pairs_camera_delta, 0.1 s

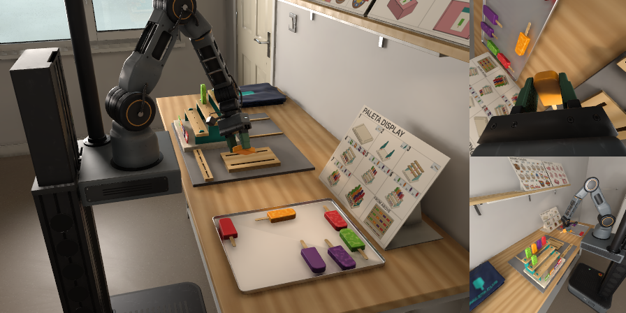R 17 -31 1420, 24 97 -9, -80 24 55, 39. Base. Camera 775, -1 -89 -45

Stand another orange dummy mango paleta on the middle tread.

position x=-14 y=-29 z=+32 rotation rx=-4.6 ry=-15.4 rz=-6.0 grip=-39 | base forward=+0 left=+0 turn_left=+0.0
